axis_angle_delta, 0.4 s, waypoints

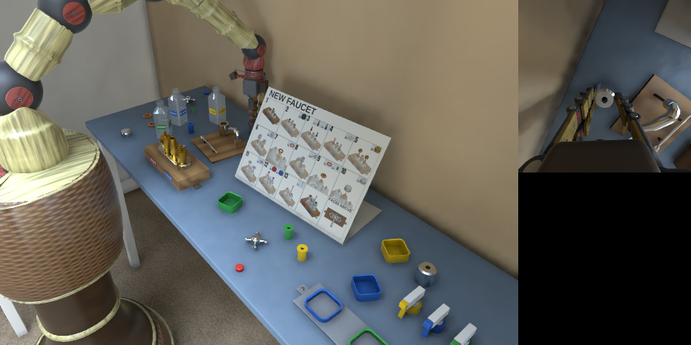R 758 3 49, 0 -1 -100, -88 -47 0, 41. Base. Camera -104 -1052 809, 52 62 -59, 77 -64 0

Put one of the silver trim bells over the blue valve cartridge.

position: -0.2 0.0 2.1; rotation: 0.49 0.25 -0.83 0.8; gripper: 3.1
base: 0.0 0.0 0.0
